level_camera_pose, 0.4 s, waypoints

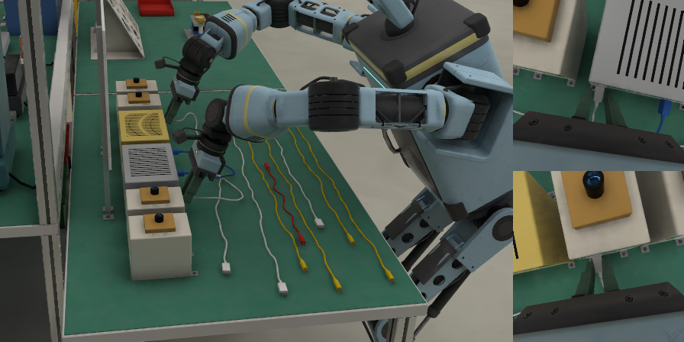R -211 817 1934, -40 91 -8, -19 0 98, 15. L -122 817 1488, -40 91 -9, -20 1 98, 23. Base. Camera 868, 2 45 89, 100 -5 0
R447704734460591492481500598015 L470704622460591491480501598023 B500500500

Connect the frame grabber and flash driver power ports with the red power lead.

R447704733460591492481500598030 L470704622459591490480501598023 B499500500
